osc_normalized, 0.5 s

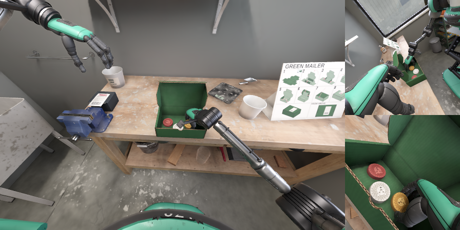R 500 -59 21, 12 0 -99, 94 31 12, 47, tips 15 21 124, 20 85 128, 5 82 125, -12 83 122, -27 84 110. L 478 298 332, -7 -14 -99, -10 99 -14, 76, tips 15 -1 125, 21 -92 126, 4 -92 125, -13 -93 122, -28 -94 108. Base. Head 4 43. Camera 104 6 500, 69 5 -72, 7 -100 0

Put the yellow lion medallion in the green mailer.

[-0.022, 0.012, 0.211, 0.000, 0.000, 0.000, -0.06, 0.000, -0.166, 0.044, 0.004, 0.038, -0.001, -0.005, 0.145, 0.040, 0.000, 0.012, 0.000, 0.000, 0.010, 0.000, 0.090, -0.107, -0.190, -0.018, -0.074, 0.262, -0.59, 0.000, 0.000, 0.000, 0.000, 0.000, 0.000, 0.000, 0.000, 0.000, 0.000, 0.000, 0.000, 0.000, 0.000, 0.000, 0.000, 0.000, 0.000, 0.000, 0.000]
